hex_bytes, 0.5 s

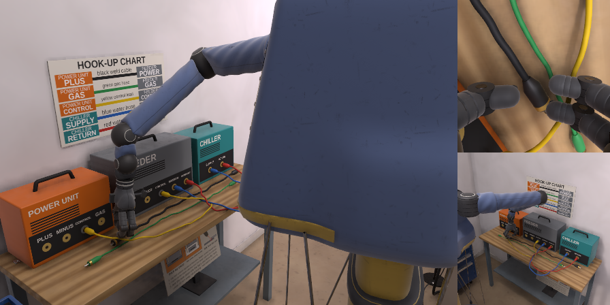R -395 682 1159, -14 99 -6, 52 2 -85, 28, tips 0 -26 159, 15 24 160, -15 24 160. Base. Camera 719, 0 31 95, 100 1 0

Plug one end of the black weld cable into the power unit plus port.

7B981B8086E07D03DFD0D800800800800800800800800800800800800
